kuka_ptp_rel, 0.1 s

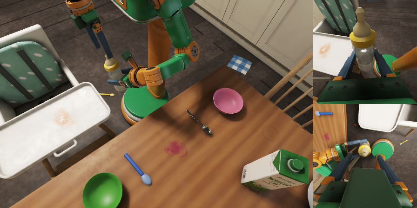R joints 106 -11 -88 77 -69 77 -95, 282 142 217, -8 26 -96, 4 -96 -26, 80. L joints -20 30 29 118 89 -95 109, 270 172 89, 22 -76 -61, -96 -29 1, 54. Torso joints 757. Camera 445 625 690, -33 -37 -87, -79 61 4

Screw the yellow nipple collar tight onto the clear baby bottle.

L: GRIP(44.2)
